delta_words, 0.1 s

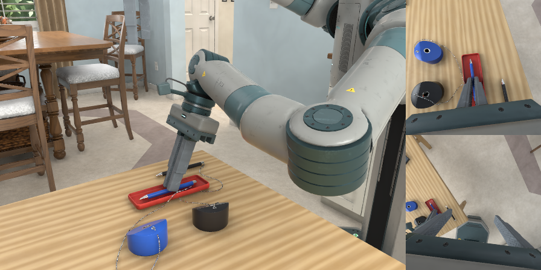R -167 82 947, 0 100 0, 8 0 100, 128. L -70 369 671, -32 93 -19, -53 -1 85, 8. Camera 394, 0 36 93, 100 1 0

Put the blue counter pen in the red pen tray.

R right 0 tipaway 0 L down 1 close 8
